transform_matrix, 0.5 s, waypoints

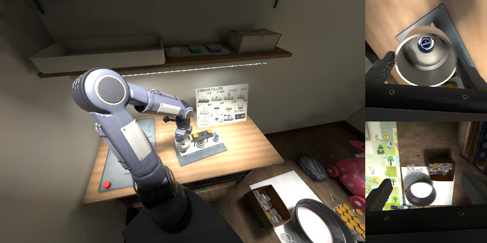R 326 -345 342, 0 0 -100, 47 88 0, 110. L 321 322 174, 0 0 -100, 91 41 0, 97. Base. Head 43 47. Camera 30 54 750, 50 46 -73, 68 -73 0
right matrix: -0.881 0.473 -0.004 0.326 0.473 0.881 -0.002 -0.345 0.002 -0.004 -1.000 0.342; gripper: 0.110
left matrix: -0.414 0.910 0.000 0.321 0.910 0.414 -0.004 0.322 -0.003 -0.002 -1.000 0.174; gripper: 0.097
base: 0.000 0.000 0.000
head: 0.750 0.824

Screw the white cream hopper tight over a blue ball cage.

left matrix: -0.993 0.119 0.001 0.321 0.119 0.993 -0.002 0.322 -0.001 -0.002 -1.000 0.174
